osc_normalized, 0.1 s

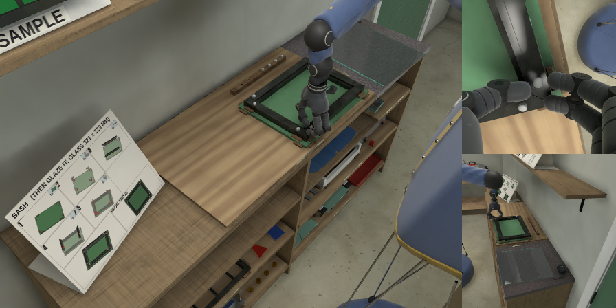R 547 -273 56, 0 0 -100, -87 50 0, 17, tips 0 -21 159, 15 19 160, -15 18 160. Base. Camera 162 823 1124, 37 -58 -73, -84 -54 0

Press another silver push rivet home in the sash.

[0.000, 0.000, 0.000, 0.000, 0.000, 0.000, 0.76, 0.000, 0.000, 0.000, 0.000, 0.000, 0.000, 0.000, 0.000, 0.000, 0.000, 0.000, 0.000]
